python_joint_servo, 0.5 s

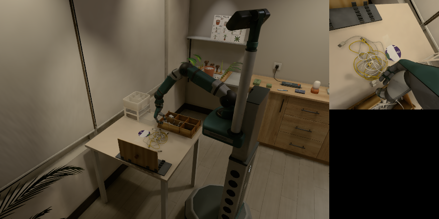R joints 1 62 82 37 -31, 575 -18 128, -54 -30 -79, 68 39 -62, 18, tips 15 31 124, 23 64 125, 6 64 125. Torso joints 757. Base. Camera -329 1239 1151, 50 -70 -51, -82 -58 0
arm.servo_j([0.026, 1.083, 1.426, 0.654, -0.543])
arm.gripper.move(0.018)
arm.move_thumb(0.015, 0.031, 0.124)
arm.move_index(0.023, 0.064, 0.125)
arm.move_middle(0.006, 0.064, 0.125)
torso.move(0.757)
base.move(0.000, 0.000, 0.000)

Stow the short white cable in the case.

arm.servo_j([-0.114, 1.167, 1.338, 0.862, -1.397])
arm.gripper.move(0.019)
arm.move_thumb(0.015, 0.030, 0.125)
arm.move_middle(0.006, 0.064, 0.126)
